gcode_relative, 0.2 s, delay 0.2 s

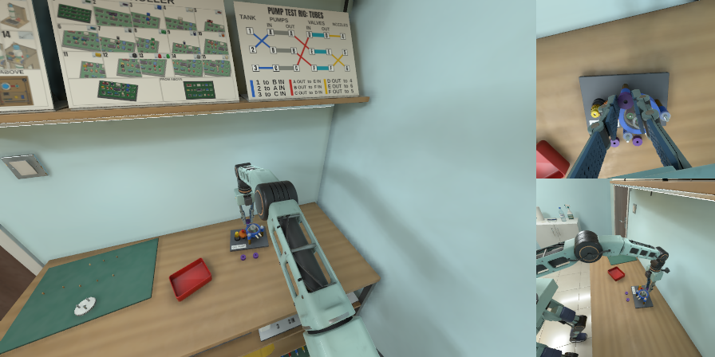R 686 195 885, 0 0 -100, 31 -95 0, 23. Base. Camera 10 130 1536, 85 -5 -52, -6 -100 0

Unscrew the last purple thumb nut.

G91 G1 X0.0 Y0.4 Z0.1 A0.0 B-0.2 C24.0 S0.2
